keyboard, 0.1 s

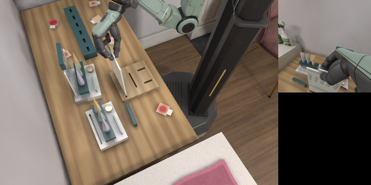R -103 681 546, 22 87 -45, -91 2 -41, 1, tips 19 45 148, 30 65 150, 8 65 150, -13 50 71. Base. Camera 934, 0 88 48, 100 0 0

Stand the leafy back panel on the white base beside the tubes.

> x1
